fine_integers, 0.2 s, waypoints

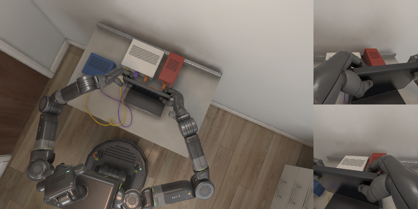R 557 -218 228, 10 76 -65, 99 -11 3, 11, tips 16 32 124, 22 58 126, 6 58 125, -12 57 121, -27 56 109. L 576 -48 227, -6 -77 -64, -99 10 -3, 11, tips 15 -33 124, 21 -59 125, 5 -59 125, -12 -59 120, -28 -58 109. Base. Camera 343 -252 1363, 14 4 -99, 29 -96 0
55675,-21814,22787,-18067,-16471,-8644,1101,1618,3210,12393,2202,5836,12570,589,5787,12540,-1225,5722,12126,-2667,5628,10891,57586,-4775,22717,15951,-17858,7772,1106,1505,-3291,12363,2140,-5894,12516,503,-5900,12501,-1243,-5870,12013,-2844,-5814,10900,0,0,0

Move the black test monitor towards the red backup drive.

55601,-21784,22743,-18140,-16386,-8661,3,2525,8421,8985,1839,2780,10865,503,4075,11625,-1158,5061,11853,-2532,5156,10733,57471,-4757,22690,16009,-17842,7843,0,2177,-8297,9160,1860,-2707,10711,508,-4407,11704,-1167,-5079,11653,-2719,-5404,10781,2,5,4
